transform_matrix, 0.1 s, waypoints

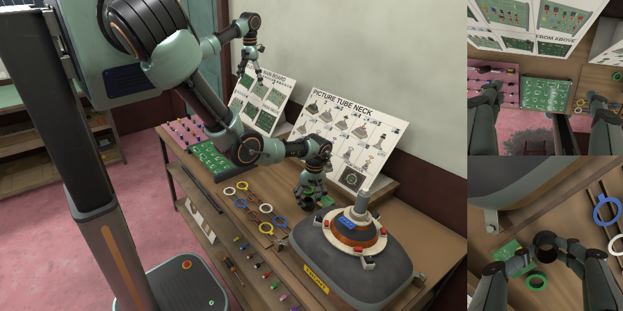R 523 -271 61, 0 0 -100, -83 55 0, 26, tips 0 -21 145, 12 22 146, -12 22 146. L 657 237 360, 0 0 -100, 0 -100 0, 126, tips 0 75 145, 12 -74 147, -12 -74 147. Base. Camera -95 -718 760, 46 69 -56, 81 -58 -4
right matrix: -0.551 -0.835 0.005 0.523 -0.835 0.551 -0.001 -0.271 -0.002 -0.004 -1.000 0.061; gripper: 0.026; thumb: 0.000 -0.021 0.145; index: 0.012 0.022 0.146; middle: -0.012 0.022 0.146
left matrix: 1.000 0.000 -0.003 0.657 0.000 -1.000 0.001 0.237 -0.003 -0.001 -1.000 0.360; gripper: 0.126; thumb: 0.000 0.075 0.145; index: 0.012 -0.074 0.147; middle: -0.012 -0.074 0.147
base: 0.000 0.000 0.000

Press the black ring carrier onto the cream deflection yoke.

right matrix: -0.551 -0.834 0.008 0.518 -0.834 0.551 0.000 -0.283 -0.004 -0.007 -1.000 0.107; gripper: 0.011; thumb: 0.000 -0.002 0.138; index: 0.012 0.007 0.142; middle: -0.012 0.009 0.142
left matrix: 1.000 0.000 -0.001 0.657 0.000 -1.000 0.001 0.237 -0.001 -0.001 -1.000 0.360
